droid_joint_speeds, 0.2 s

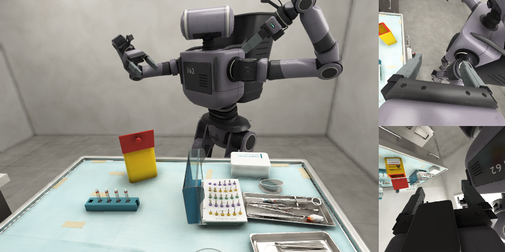R joints 81 38 -47 100 -54 89 -29, 373 -85 324, -26 74 -62, -96 -24 12, 94. L joints 92 124 -33 122 -9 98 -26, 131 316 405, 28 -74 -61, -90 -42 11, 94. Torso joints 380. Camera 820 861 435, -53 -76 -37, -80 60 -7

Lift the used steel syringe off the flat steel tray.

[0.00, 0.00, 0.00, 0.00, 0.00, 0.00, 0.00, 0.00, 0.00, 0.00, 0.00, 0.00, 0.00, 0.00, 0.00, 0.03, 0.000]
